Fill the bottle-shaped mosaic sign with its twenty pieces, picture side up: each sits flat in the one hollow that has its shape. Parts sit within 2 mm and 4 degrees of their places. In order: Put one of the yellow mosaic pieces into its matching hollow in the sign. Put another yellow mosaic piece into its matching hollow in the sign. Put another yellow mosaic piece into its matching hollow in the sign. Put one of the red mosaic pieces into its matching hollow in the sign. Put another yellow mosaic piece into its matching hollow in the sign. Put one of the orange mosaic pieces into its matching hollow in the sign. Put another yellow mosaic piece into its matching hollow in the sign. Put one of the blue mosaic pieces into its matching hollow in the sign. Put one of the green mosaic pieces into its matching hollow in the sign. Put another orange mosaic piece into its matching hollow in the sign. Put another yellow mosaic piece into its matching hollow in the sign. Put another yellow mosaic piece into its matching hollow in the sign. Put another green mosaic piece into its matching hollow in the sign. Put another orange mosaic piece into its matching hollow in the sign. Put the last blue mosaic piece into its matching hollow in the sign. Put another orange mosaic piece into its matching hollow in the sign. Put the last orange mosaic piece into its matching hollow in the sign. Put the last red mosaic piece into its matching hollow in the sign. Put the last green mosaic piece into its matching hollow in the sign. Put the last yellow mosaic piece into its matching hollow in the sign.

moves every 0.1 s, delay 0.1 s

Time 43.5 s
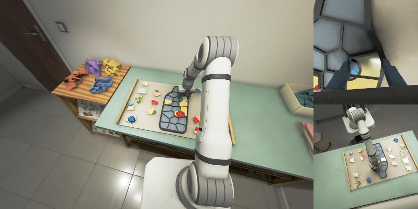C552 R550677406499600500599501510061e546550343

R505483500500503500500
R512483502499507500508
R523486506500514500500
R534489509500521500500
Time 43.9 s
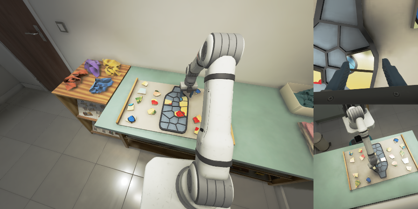C552 R555671407499600500600501499064e549547340

R547493512500529500500
R557496514500535500500
R561498515500538500500
R561499515500538500500
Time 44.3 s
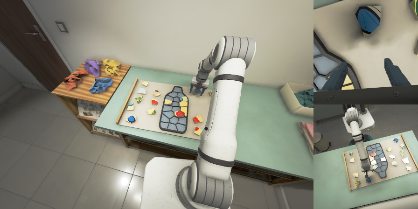C552 R578668413499600500587501451069e561552342

R560502515500537499500
R559504515500536499500
R550506512500531500500
R539508509500525500500
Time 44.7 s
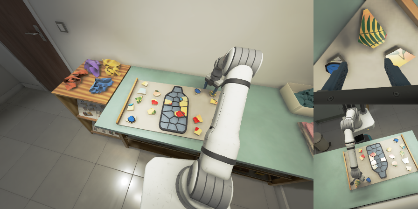C552 R602670420499600500551500414069e573563345

R526508507500517499500
R516507505501509499500
R507503502501504499500
R502500500
